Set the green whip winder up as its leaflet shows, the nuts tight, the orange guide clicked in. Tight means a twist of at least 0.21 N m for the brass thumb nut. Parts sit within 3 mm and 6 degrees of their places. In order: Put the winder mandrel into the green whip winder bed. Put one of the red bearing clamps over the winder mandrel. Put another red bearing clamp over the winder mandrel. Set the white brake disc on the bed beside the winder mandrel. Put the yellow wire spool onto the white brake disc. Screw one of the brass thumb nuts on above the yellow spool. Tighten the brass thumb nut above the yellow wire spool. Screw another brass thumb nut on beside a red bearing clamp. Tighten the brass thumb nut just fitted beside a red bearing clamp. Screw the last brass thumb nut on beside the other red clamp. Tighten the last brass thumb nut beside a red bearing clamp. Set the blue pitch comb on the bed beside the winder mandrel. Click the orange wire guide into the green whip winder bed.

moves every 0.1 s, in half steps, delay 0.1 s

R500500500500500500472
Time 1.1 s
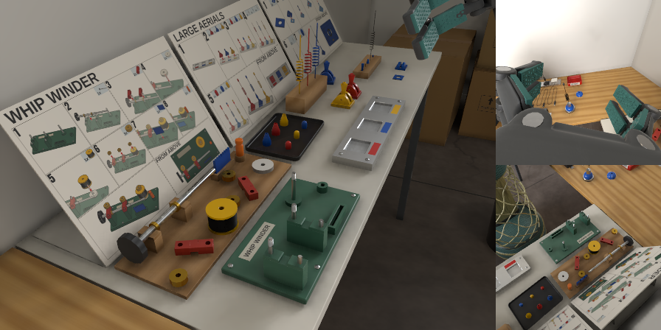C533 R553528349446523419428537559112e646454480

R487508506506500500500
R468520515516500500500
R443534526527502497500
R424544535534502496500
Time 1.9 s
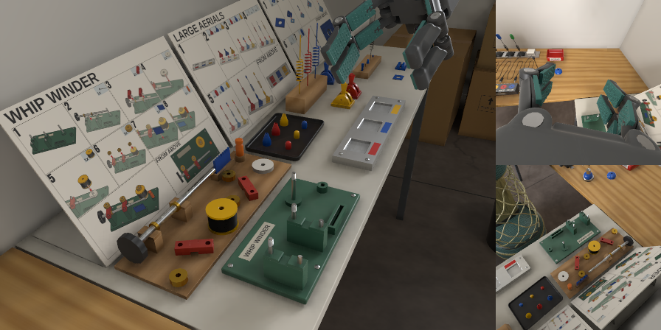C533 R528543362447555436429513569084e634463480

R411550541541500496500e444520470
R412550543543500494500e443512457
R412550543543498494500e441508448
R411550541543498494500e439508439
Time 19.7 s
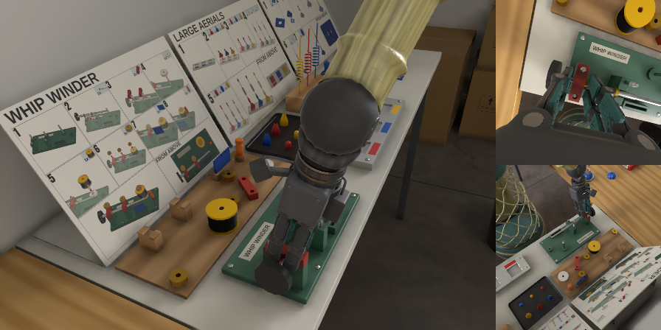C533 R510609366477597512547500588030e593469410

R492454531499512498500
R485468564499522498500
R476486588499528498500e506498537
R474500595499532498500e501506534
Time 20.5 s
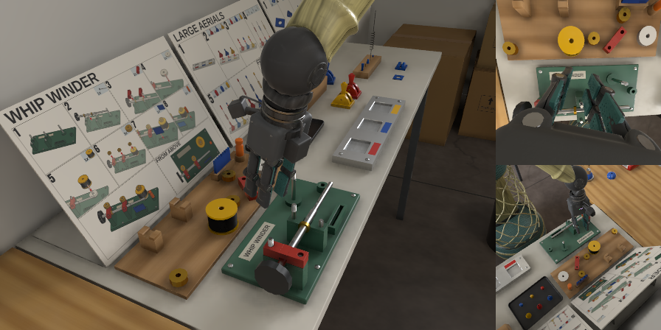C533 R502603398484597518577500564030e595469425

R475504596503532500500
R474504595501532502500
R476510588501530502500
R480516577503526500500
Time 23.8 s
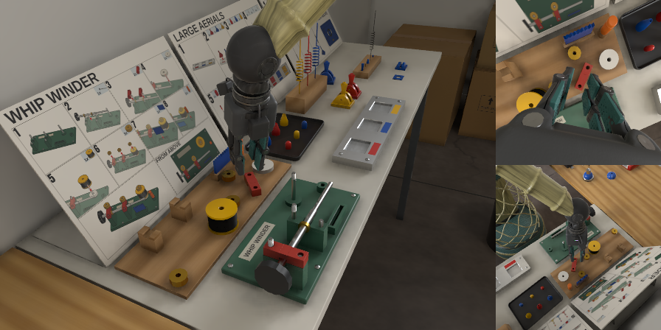C533 R495609425490597524593500537027e592478433

hold
R501500502500502500509
R505500506500508500500
R509502513500514500500
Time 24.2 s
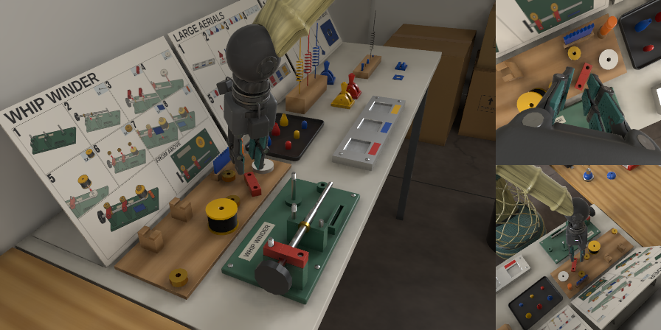C533 R495609426491597524593500536034e592478433

R510520515500516500500
R509538513500514500500
R505550509500508500500e482526492
R503552503500504500500e481528490
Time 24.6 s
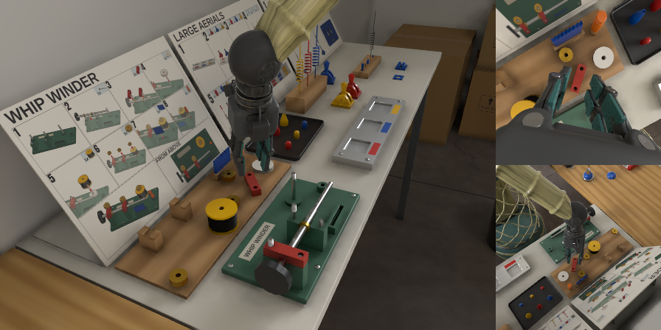C533 R497614429493597525597500526036e590481433

R502544499e483526493
R500534500e489520496
R500518500
hold
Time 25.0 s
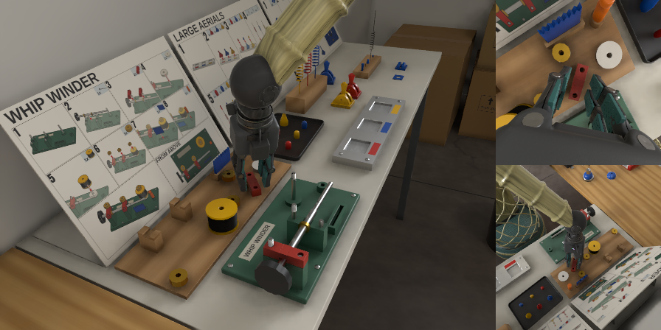C533 R497623429494597525597500525036e587485432

hold
hold
R500500500500500500464
hold
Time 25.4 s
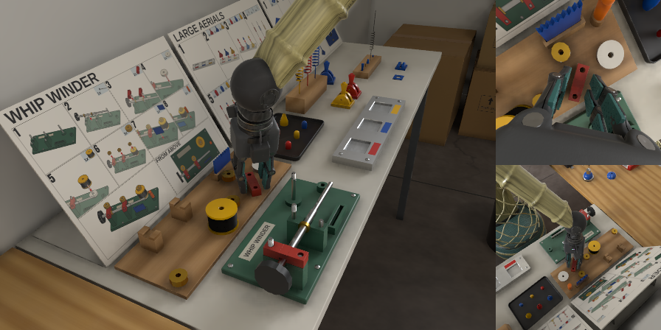C533 R497623429493597525597500525036e587485432

hold
hold
hold
hold
R502476499
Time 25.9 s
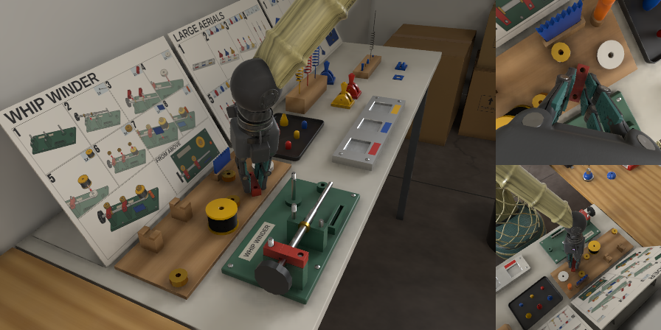C533 R497623429493597525597500525020e587485432

R502450499
R502424496500498500500
R506416489499494498500
R519422467499482498500
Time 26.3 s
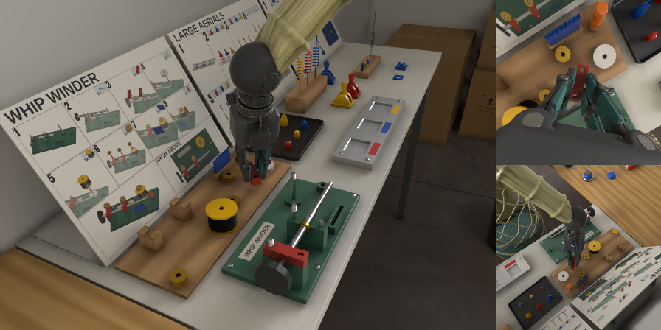C533 R497611428493597525597500526019e593476433

R533438444499468498500e536442495
R542460423499458498500e532450491
R547480414497454497500e526460493
R551492410499452498500
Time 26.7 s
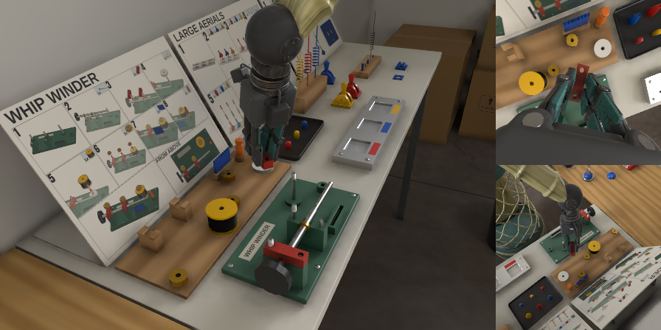C533 R504600415488597522587500549019e599465431

R551492410497450500500
R551492410498450501500
R547492414501452502500
R542498426501460502500
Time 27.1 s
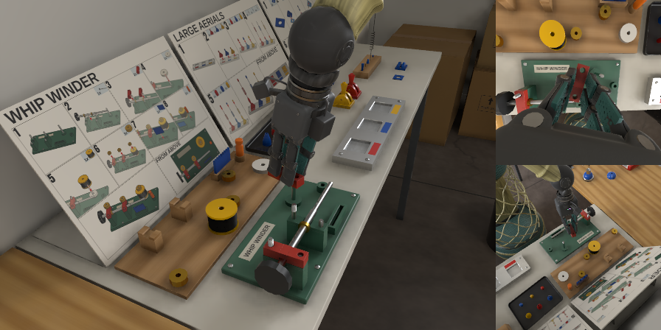C533 R515598396480597516564500577019e604459428

R533504441500468500500
R519508464500482500500
R506512489500492500500
R500512497
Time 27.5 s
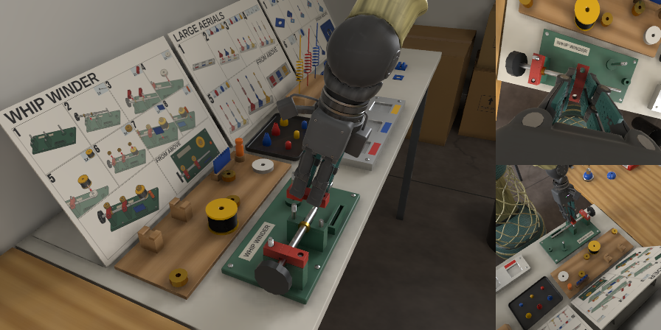C533 R521599386477596513547500588019e604457425

R500510500
hold
hold
hold
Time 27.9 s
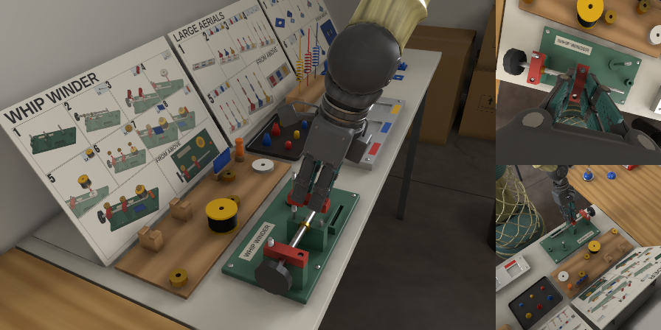C533 R521601386477597512547500588019e603458425

R500504500500502500500
R500508500500504500500
R500510500
R500508500
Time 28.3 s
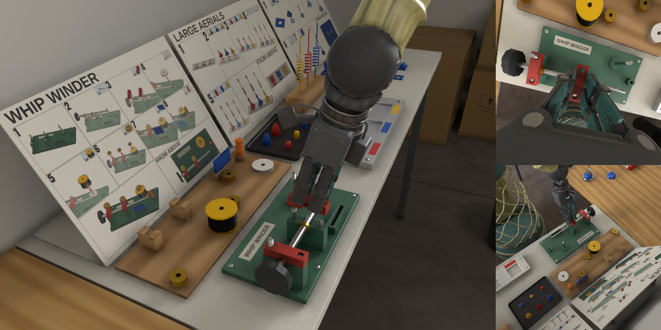C533 R521602386477597513548500588019e603459425

R500508500
R500506500
R500504500
hold
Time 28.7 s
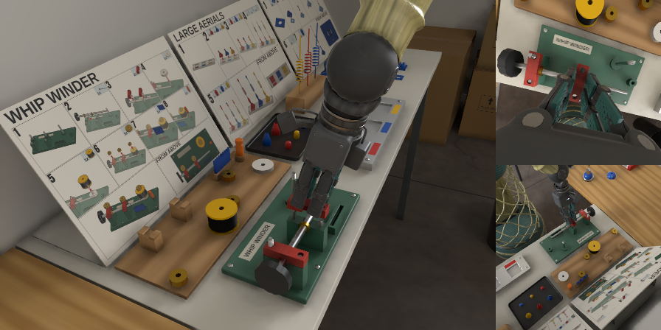C533 R521604386477597513548500588019e602460424

hold
hold
R500514500e495504488
R500528500
R502532499
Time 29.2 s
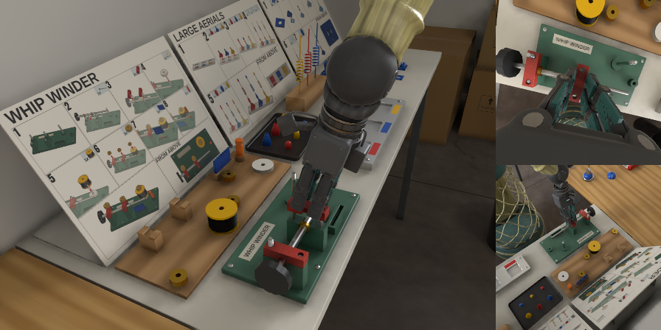C533 R521607386477597513548500588020e601461422

R500526500
R500514500
hold
hold
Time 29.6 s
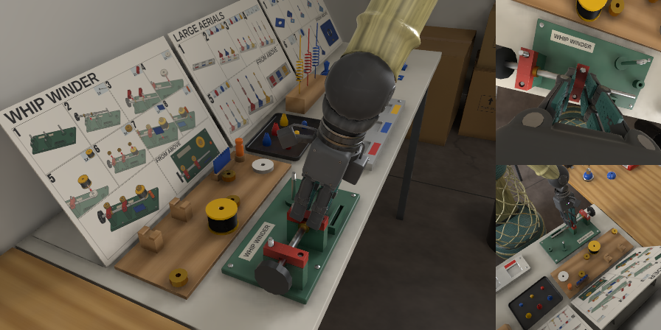C533 R521610386477597512548500588020e599462421

R500502500500500500510
R500502500500500500509
hold
hold
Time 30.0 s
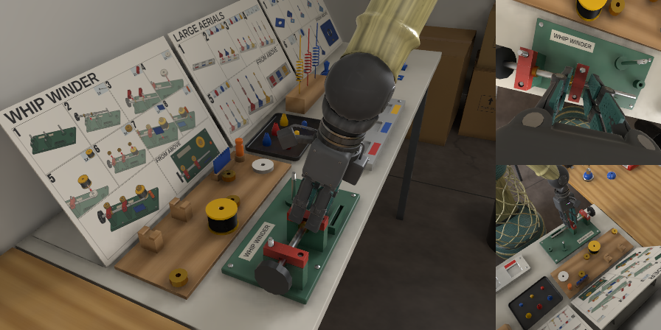C533 R521610386478597512548500588030e599463422

hold
hold
hold
hold
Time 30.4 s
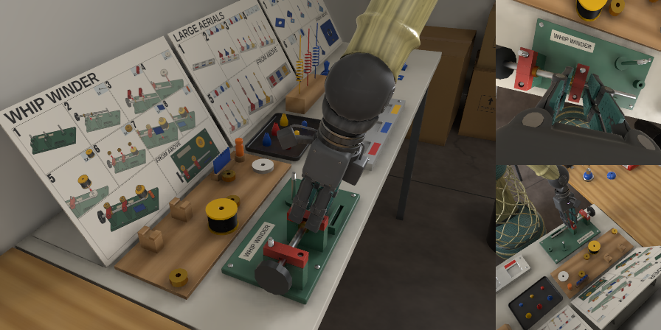C533 R521610386477597513548500588029e599463421

R502500499
hold
hold
hold
R498478504500500500533
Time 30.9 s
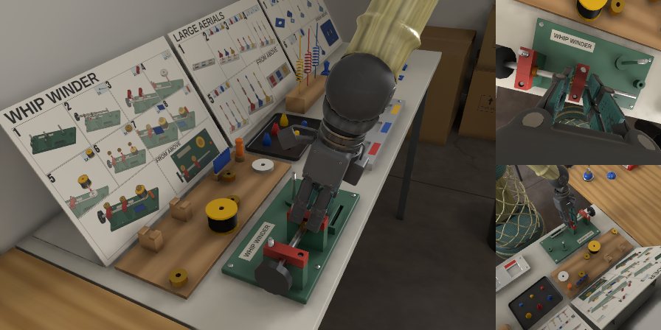C533 R521610386477597513548500588029e599463421

R495458515499500498500
R487460549498498494500
R477478579496496493500
R471494597496496490500
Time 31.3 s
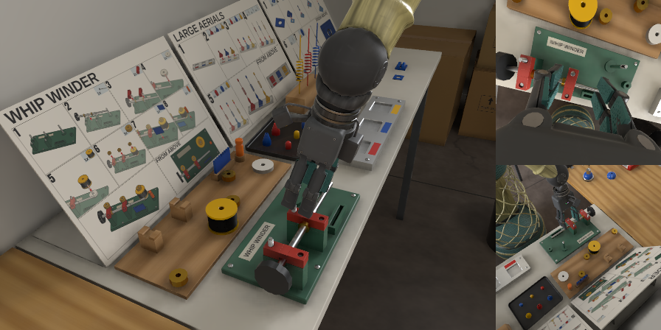C533 R518603395480597511547500588062e603463435

R471500600495496488500
R471500597495496488500e508546591
R471500600494496490500
R470500599495496491500
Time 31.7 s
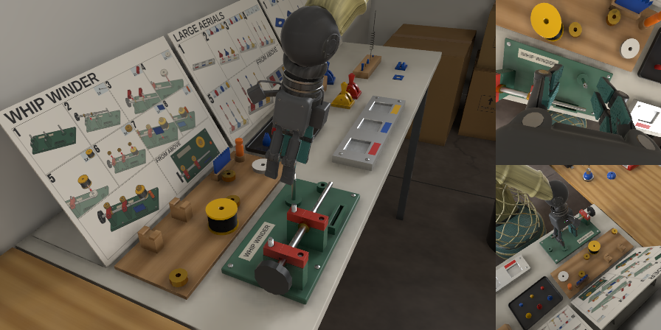C533 R512603416489599506544500590062e605473456

R471500600496496490500
R471500597496496490500
R471502597496496490500
R475514589495496491500
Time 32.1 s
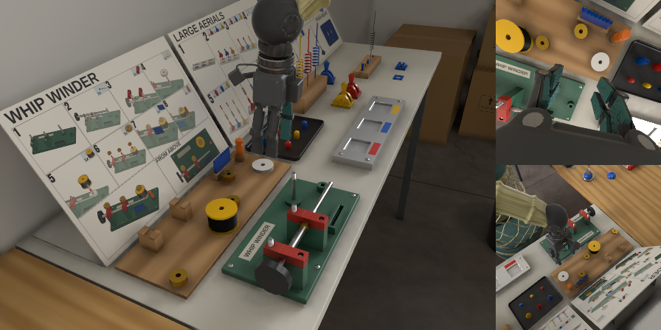C533 R506603438496600502541499591062e606484470

R478528572496498493500
R486534542
R493532517
R500518503500500500500
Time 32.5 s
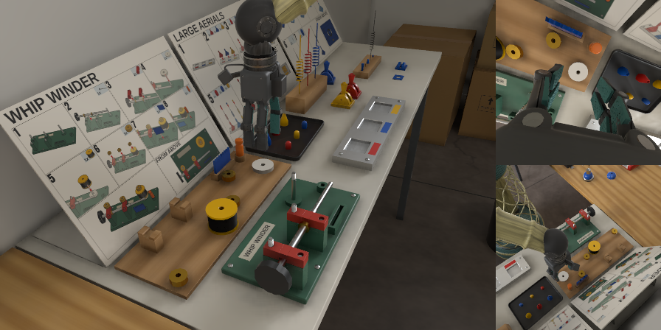C533 R503610449500600500540500591062e605493474

R502506499
hold
hold
hold
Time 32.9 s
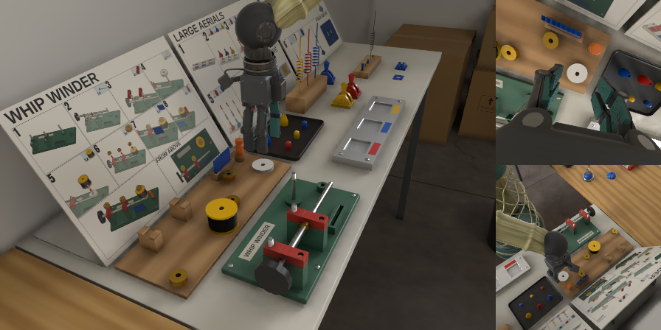C533 R503611449500600500540500591062e605494474

hold
hold
hold
R500520497
R500542494e485518492
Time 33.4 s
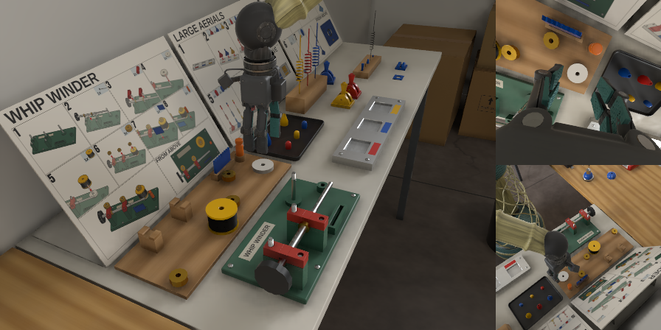C533 R503612448500600500540500592062e604495474

R502556496
R500552497
R502544499
R500534500
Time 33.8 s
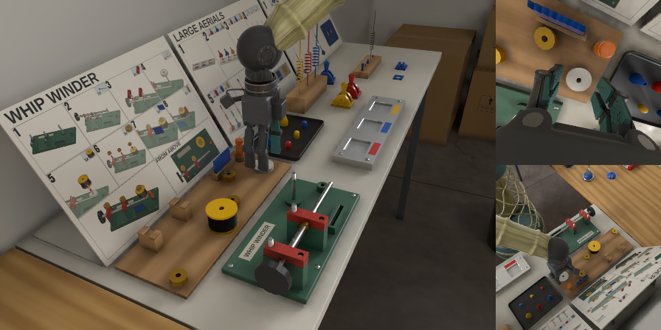C533 R503623448500600500540500592062e601500473

R500518500
R502506499
hold
hold
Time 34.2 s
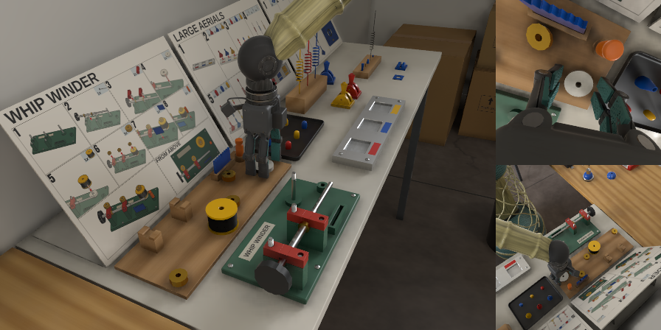C533 R503626448500600500540500592062e600501473

R500500500500500500460
R500500500500500500460
R500500500500500500460
R499498498500500500460
R499500498500500500490
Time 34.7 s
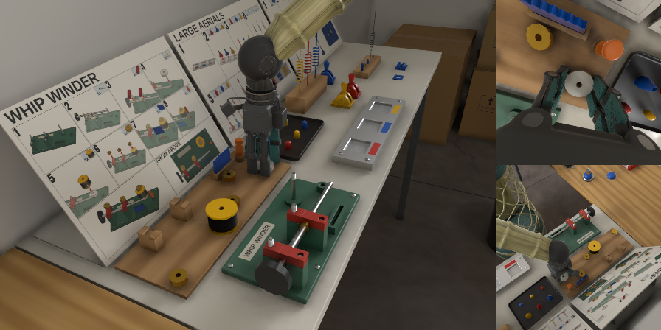C533 R503626448500600500540500592044e600502473

R500500500500500500490
R502500499500500500490
hold
hold
R500500500
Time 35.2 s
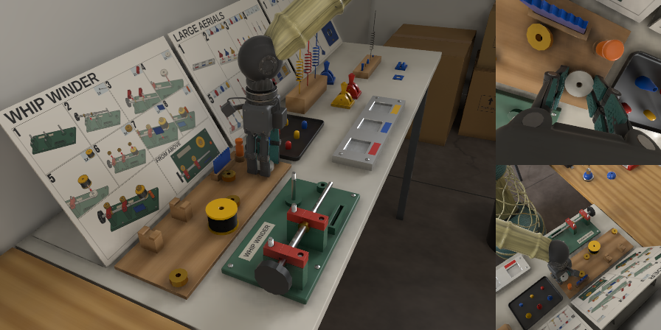C533 R503626448500600500540500592044e600502473

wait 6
R500500503
hold
R500500500
hold
R500496497
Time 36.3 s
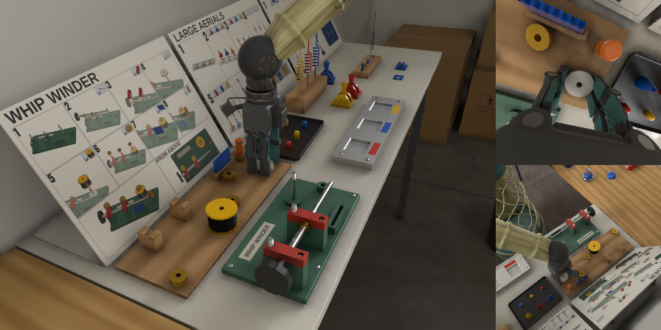C533 R503626448500600500540500592044e600502474

R500474500
R502446499
R505420488
R512410474
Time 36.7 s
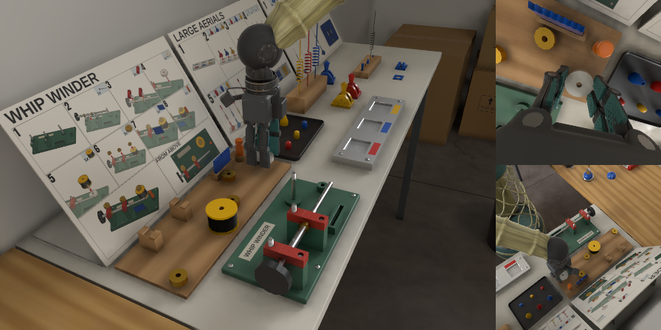C533 R503616447500600500540500592044e603496474

R522426446e517438480
R533450420
R540472403
R542482399
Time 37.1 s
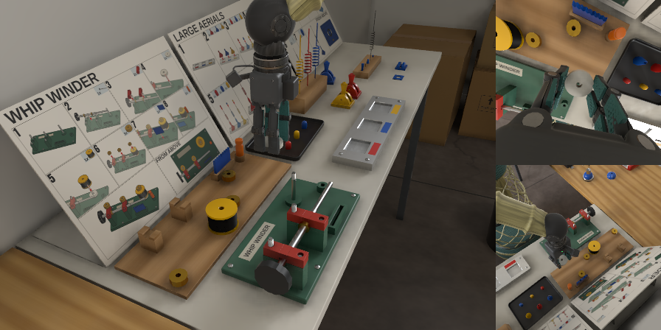C533 R510604432500600500540500592044e606483468

R538492407
R533498423
R520506453
R510512478
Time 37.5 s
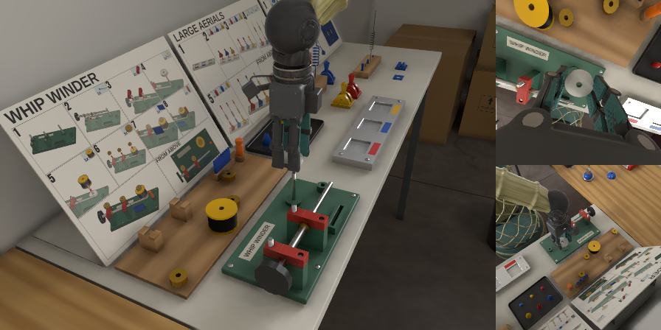C533 R516603416500600500540500592044e605478462

R502514493
R500510497
R500504500
hold
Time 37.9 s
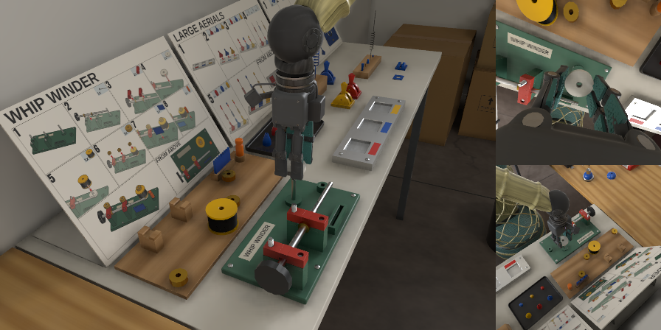C533 R517605415500600500540500591044e604479462

R500500500
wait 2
R502504496
R503508495
R502510496
